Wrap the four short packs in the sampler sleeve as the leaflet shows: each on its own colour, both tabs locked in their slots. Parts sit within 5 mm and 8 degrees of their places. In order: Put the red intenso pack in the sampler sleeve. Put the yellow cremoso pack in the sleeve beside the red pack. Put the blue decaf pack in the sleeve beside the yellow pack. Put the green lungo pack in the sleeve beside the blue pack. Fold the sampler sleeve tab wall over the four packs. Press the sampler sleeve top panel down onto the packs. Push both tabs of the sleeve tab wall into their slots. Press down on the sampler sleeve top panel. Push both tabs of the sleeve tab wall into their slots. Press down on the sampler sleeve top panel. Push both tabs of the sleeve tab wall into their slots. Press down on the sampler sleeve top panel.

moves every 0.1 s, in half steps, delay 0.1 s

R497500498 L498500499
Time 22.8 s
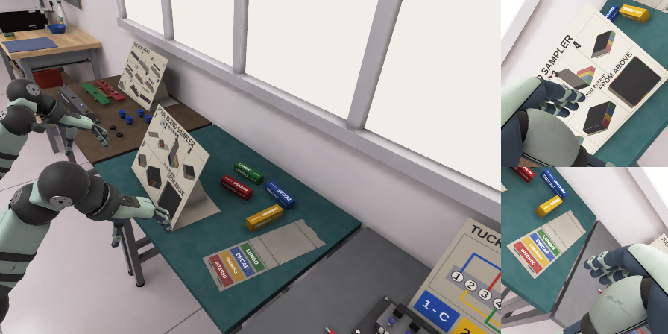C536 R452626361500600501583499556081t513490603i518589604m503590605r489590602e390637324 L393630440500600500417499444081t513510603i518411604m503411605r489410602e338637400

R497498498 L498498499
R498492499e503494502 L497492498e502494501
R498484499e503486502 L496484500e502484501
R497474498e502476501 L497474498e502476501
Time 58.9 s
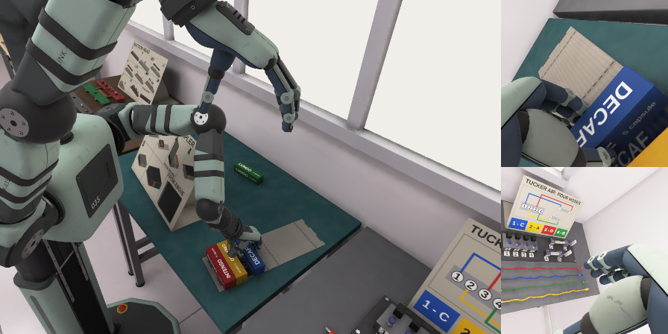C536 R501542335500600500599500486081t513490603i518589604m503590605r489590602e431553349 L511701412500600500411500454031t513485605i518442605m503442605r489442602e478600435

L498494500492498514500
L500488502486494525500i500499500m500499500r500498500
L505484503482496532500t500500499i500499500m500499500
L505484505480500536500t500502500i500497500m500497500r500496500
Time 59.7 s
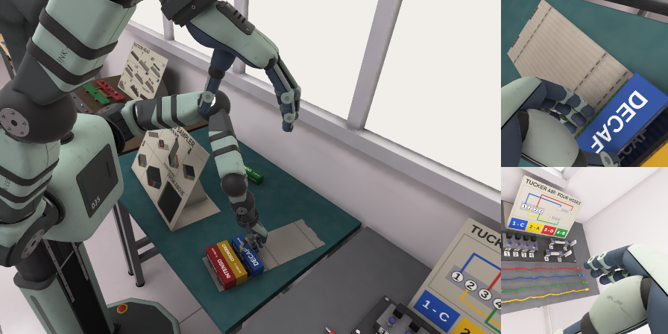C536 R502542335500600500599500486081t513490603i518589604m503590605r489590602e431553349 L511697412465591480420459456046t513492605i518433606m503434605r489433603e480597453

L470500483
L479498488
L487500494
L491500498
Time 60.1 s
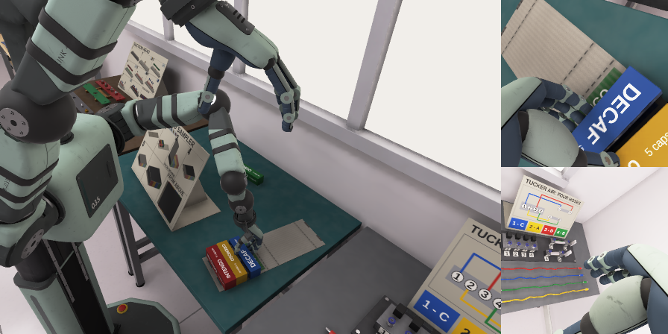C536 R501542335501600500599500486081t513490603i518589604m503590605r489590602e431553349 L506697410463591479421458456045t513490605i518432606m503432605r489432603e480596452

hold
hold
hold
hold
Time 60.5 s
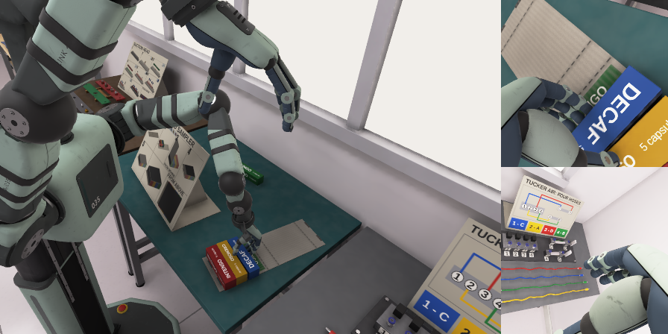C536 R501542335500600500599500486081t513490603i518589604m503590605r489590602e431553349 L505697409463591479421458456045t513490605i518432606m503432605r489432603e480596452

L498470502506500489500t499503500i500497500m500496500r500496500
L502442510512500477500t499505500i500495500m500494500r500495500
L502438534515498473500m500495500
L500456563514494477500t500503500
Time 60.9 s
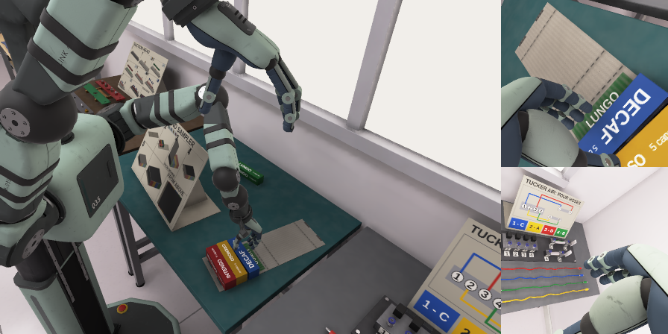C536 R501542335500600500599500486081t513490603i518589604m503590605r489590602e431553349 L507689412475596486417471453053t512493605i518428606m503427605r489427603e477589451

L502476595511492484500
L505492615506492491500
L505500623505490495500e492498587
L504500621505490495500
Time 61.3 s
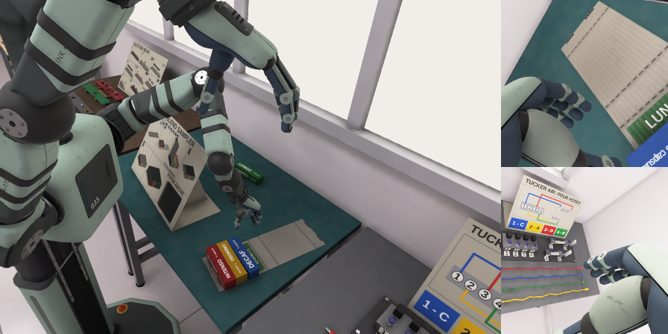C536 R502542335500600500599500486081t513490603i518589604m503590605r489590602e431553348 L508686437484598490418481446055t513494605i518427606m503427605r489427603e475585465

L504500619505492495500
L504500619505492495500
L502500618505492495500
L502500620505492493500
